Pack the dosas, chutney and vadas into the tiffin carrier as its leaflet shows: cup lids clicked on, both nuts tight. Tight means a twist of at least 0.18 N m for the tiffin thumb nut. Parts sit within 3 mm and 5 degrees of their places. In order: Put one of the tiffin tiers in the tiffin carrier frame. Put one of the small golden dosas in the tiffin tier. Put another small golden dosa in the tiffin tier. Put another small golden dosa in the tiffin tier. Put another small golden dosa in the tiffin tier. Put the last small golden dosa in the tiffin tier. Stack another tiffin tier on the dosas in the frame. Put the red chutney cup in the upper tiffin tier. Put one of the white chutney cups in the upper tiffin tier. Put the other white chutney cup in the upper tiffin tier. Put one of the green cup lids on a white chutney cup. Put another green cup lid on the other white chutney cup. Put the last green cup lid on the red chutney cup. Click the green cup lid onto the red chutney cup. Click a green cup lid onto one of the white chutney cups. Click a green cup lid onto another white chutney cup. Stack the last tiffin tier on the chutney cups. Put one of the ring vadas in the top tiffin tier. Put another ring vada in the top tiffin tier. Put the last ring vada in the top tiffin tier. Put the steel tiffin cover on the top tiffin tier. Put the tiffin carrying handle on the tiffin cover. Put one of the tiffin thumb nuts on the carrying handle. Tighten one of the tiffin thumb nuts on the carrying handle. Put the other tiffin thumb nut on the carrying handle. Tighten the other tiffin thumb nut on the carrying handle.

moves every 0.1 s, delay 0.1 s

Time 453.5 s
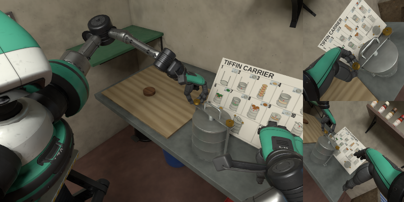C537 R556605331514592536534461586096t515488623i521606624m504606625r487607622l472604602e468600275 L531624413504600501405504470019t512470623i524433625m506439624r490457556l478458551e443565463

L500485499t501504500i499495500m500495500
L500475499t501505501i500495500m500492500r500500503l500501501
L499469500t501505501i500498500m500492500r500501504l500502505
L492466504t501503501m500496501r500502507l500501504
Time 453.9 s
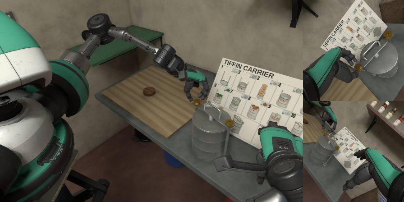C537 R556606331514592536534461586096t515488623i521606624m504606625r487607622l472604602e468600275 L531619413504600501405504470028t513474623i524429625m506433624r490457557l478459551e442563463

L482467510l500501502
L473469515t501501500r500500503l501502503
L469472518r500500502
L473479515r500500502
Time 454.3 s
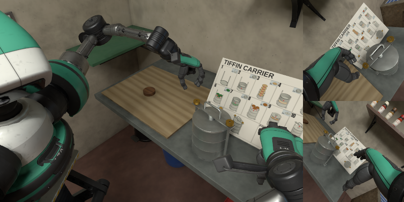C537 R556606331514592536534461586096t515488623i521606624m504606625r487607622l472604602e468600275 L524605416504600501405504469033t514477624i524429625m506429625r490459563l478461556e436567467

L481486511l500500501
L490493505r500501501l500499501
hold
L499500500l500499501
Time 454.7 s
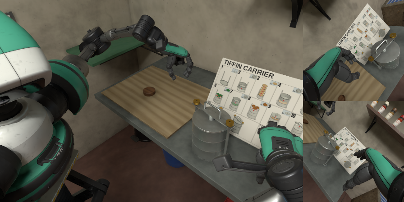C537 R556605331514592536534461586096t515488623i521606624m504606625r487607622l472604602e468600275 L516599421504600501405504469034t515477624i524429625m506429625r490459565l479462558e432578470

hold
hold
hold
hold
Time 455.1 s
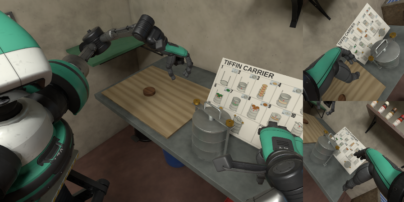C537 R556605331514592536534461586096t515488623i521606624m504606625r487607622l472604602e468600275 L516599421504600501405504469034t515477624i524429625m506429625r490460566l478461559e432578470

hold
hold
hold
hold
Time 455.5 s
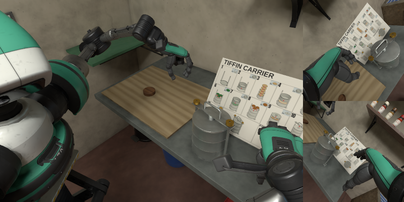C537 R556605331514592536534461586096t515488623i521606624m504606625r487607622l472604602e468600275 L516599421504600501405504469034t515477624i524429625m506429625r490460566l478461559e432577470

hold
hold
hold
hold
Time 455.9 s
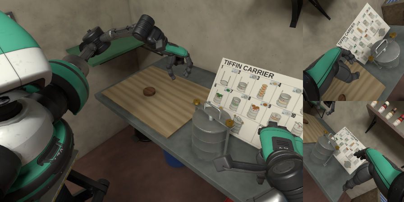C537 R556605331514592536534461586096t515488623i521606624m504606625r487607622l472604602e468600275 L516599421504600501405504469034t515477624i524429625m506429625r490460566l478461559e432577470

done
